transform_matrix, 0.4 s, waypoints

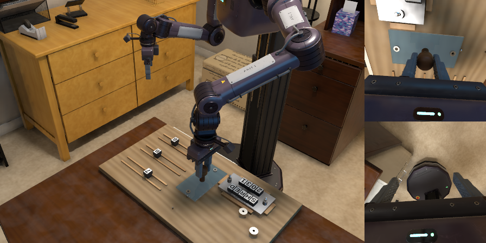R 418 -146 892, 0 0 -100, -34 -94 0, 110. L 416 458 833, 0 0 -100, 90 44 0, 31. Base. Camera 778 1218 1656, -28 -75 -60, -94 35 1
right matrix: 0.940 -0.341 0.001 0.418 -0.341 -0.940 0.000 -0.146 0.001 0.000 -1.000 0.892; gripper: 0.110
left matrix: -0.444 0.896 0.001 0.416 0.896 0.444 -0.003 0.458 -0.003 -0.001 -1.000 0.833; gripper: 0.031
base: 0.000 0.000 0.000

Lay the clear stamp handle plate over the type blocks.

right matrix: 0.940 -0.341 0.001 0.417 -0.341 -0.940 0.001 -0.146 0.001 -0.001 -1.000 0.892
left matrix: -0.498 0.867 0.001 0.411 0.867 0.498 -0.003 0.462 -0.003 -0.001 -1.000 0.880; gripper: 0.021
